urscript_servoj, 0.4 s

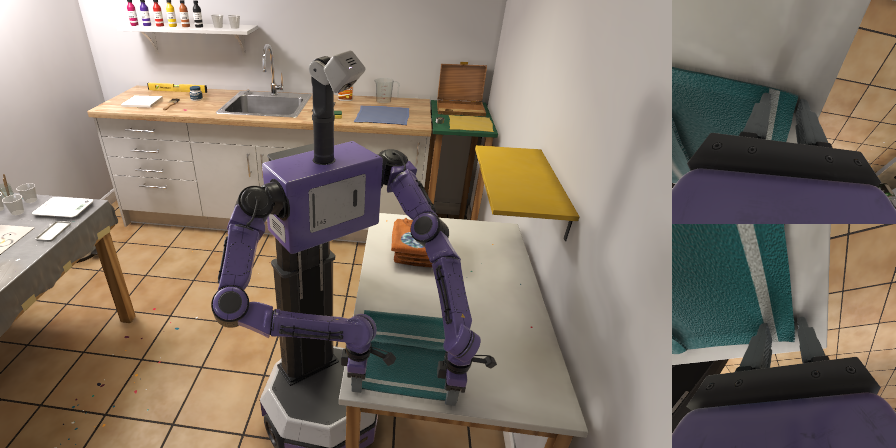R joints 49 39 102 99 31 96 -19, 439 -131 14, -3 3 -100, 75 -66 -5, 38. L joints 78 -9 44 24 -32 -76 -82, 613 63 15, -3 2 -100, 75 -66 -4, 37. Torso joints 809. Base. Camera 1148 -656 1094, -72 45 -53, 54 84 0
servoj([0.8612, 0.6832, 1.7839, 1.7306, 0.5337, 1.6787, -0.3322]) # right
rq_move(152) # right
servoj([1.3581, -0.1507, 0.7704, 0.4249, -0.5570, -1.3193, -1.4235]) # left
rq_move(154) # left
set_torso([0.809])
set_base([0.000, 0.000, 0.0000])

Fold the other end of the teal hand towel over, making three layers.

servoj([0.8547, 0.6821, 1.7810, 1.7362, 0.5314, 1.6742, -0.3236]) # right
rq_move(184) # right
servoj([1.3811, -0.1244, 0.7583, 0.4968, -0.5706, -1.2846, -1.4084]) # left
rq_move(185) # left
set_base([0.000, 0.000, -0.0001])
